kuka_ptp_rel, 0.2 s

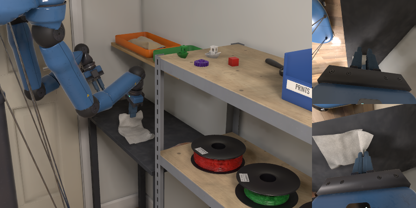R joints -23 20 86 14 -100 27, 521 23 89, 1 25 -97, 3 97 25, 5. L joints 19 2 119 26 -109 -101, 465 254 145, 29 -34 -90, 95 0 30, 17. Torso joints 672. Base. Camera -367 -1725 899, 47 81 -36, 86 -50 0

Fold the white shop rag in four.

R: PTP_REL {A1 0.74, A2 -0.54, A3 0.38, A4 1.09, A5 0.51, A6 -0.57}
R: GRIP(4.7)
L: PTP_REL {A1 -0.03, A2 -0.02, A3 0.05, A4 -0.01, A5 -0.01, A6 0.03}
